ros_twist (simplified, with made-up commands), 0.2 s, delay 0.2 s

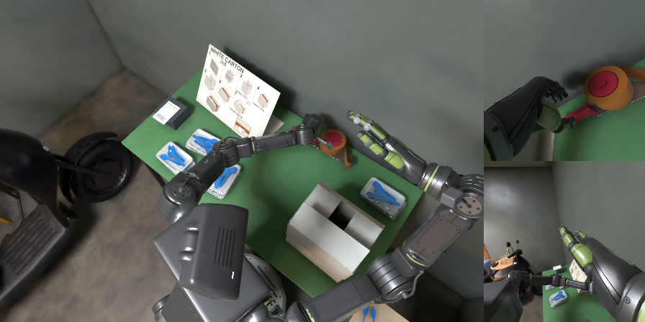R 393 -63 669, -61 57 -55, 40 82 42, 33, tips 66 99 75, 27 142 98, 4 152 103, -18 144 98, -39 123 85. L 684 269 105, 14 20 -97, -92 -35 -20, 46, tips 15 -16 124, 21 -77 125, 4 -77 126, -13 -78 121, -27 -80 109. Base. Camera 42 -196 1311, 23 40 -89, 79 -61 -7

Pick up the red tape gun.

right_twist: {linear: {x: 0.000, y: 0.000, z: 0.000}, angular: {x: 0.00, y: 0.00, z: 0.00}}
right_gripper: {position: 0.000}
right_thumb: {thumb_x: 0.016, thumb_y: -0.008, thumb_z: 0.007}
right_index: {index_x: -0.004, index_y: -0.074, index_z: -0.027}
right_middle: {middle_x: -0.002, middle_y: -0.117, middle_z: -0.033}
right_ring: {ring_x: 0.013, ring_y: -0.173, ring_z: -0.026}
right_little: {little_x: 0.020, little_y: -0.157, little_z: 0.006}
left_twist: {linear: {x: 0.000, y: 0.000, z: 0.000}, angular: {x: 0.00, y: 0.00, z: 0.00}}
left_gripper: {position: 0.045}
left_thumb: {thumb_x: 0.000, thumb_y: 0.000, thumb_z: 0.000}
left_index: {index_x: 0.000, index_y: 0.000, index_z: 0.000}
left_middle: {middle_x: 0.000, middle_y: 0.000, middle_z: 0.000}
left_ring: {ring_x: 0.000, ring_y: 0.000, ring_z: 0.000}
left_little: {little_x: 0.000, little_y: 0.000, little_z: 0.000}
cmd_vel: {linear: {x: 0.000, y: 0.000}, angular: {z: 0.00}}
